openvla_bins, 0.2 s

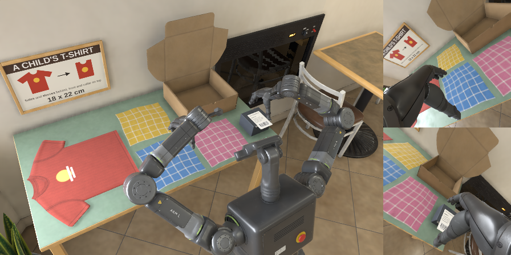R 310 -83 1395, -4 71 71, -53 -62 58, 96, tips 15 -12 123, 21 106 124, 4 106 125, -13 107 122, -28 104 102. L -26 38 1261, -4 71 71, 53 62 -58, 96, tips 15 12 123, 21 -106 124, 4 -106 125, -13 -107 122, -28 -104 102. Base. Camera 1157, 4 -70 -71

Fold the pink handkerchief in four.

129 128 127 128 128 128 255 128 128 128 128 128 128 128 128 128 128 128 128 128 128 128 128 128 127 128 128 128 255 128 128 128 128 128 128 128 128 128 128 128 128 128 128 128 129 132 123
